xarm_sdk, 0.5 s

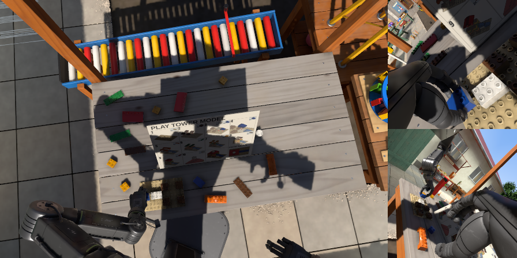R 243 -225 992, 4 49 -87, 7 87 49, 42, tips 13 12 104, 20 67 105, 5 67 105, -9 34 55, -18 33 50. L 207 285 815, 1 0 -100, -89 -46 -1, 26, tips 13 -19 104, 20 -58 105, 5 -58 105, -8 -36 47, -18 -35 43. Base. Camera 370 140 1933, 17 5 -98, 37 -93 1
right.set_servo_cartesian([243.1, -224.5, 992.3, 150.6, 0.0, 175.3])
right.set_gripper_position(446)
right.move_thumb(12.7, 11.9, 104.4)
right.move_index(19.9, 66.6, 105.4)
right.move_middle(5.2, 66.9, 104.8)
right.move_ring(-8.5, 33.7, 55.4)
right.move_little(-17.6, 33.0, 50.0)
left.set_servo_cartesian([206.8, 285.1, 815.2, -179.6, 0.0, -62.7])
left.set_gripper_position(279)
left.move_thumb(13.2, -18.9, 104.3)
left.move_index(19.8, -58.3, 105.0)
left.move_middle(5.4, -57.7, 105.2)
left.move_ring(-8.4, -35.8, 46.7)
left.move_little(-18.2, -34.9, 42.7)
base.move(0.0, 0.0, 0.0)

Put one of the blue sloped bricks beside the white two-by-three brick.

right.set_servo_cartesian([243.6, -224.6, 992.2, 150.6, 0.0, 175.3])
right.set_gripper_position(450)
right.move_thumb(12.8, 12.1, 104.4)
right.move_index(19.7, 67.3, 105.3)
right.move_ring(-8.6, 33.8, 54.8)
right.move_little(-17.4, 33.0, 50.1)
left.set_servo_cartesian([204.4, 287.4, 797.6, -180.1, -0.1, -61.3])
left.set_gripper_position(122)
left.move_thumb(14.4, -36.5, 99.3)
left.move_index(18.9, -49.9, 103.1)
left.move_middle(5.4, -48.4, 102.3)
left.move_ring(-8.5, -36.0, 46.5)
left.move_little(-17.9, -34.9, 42.7)
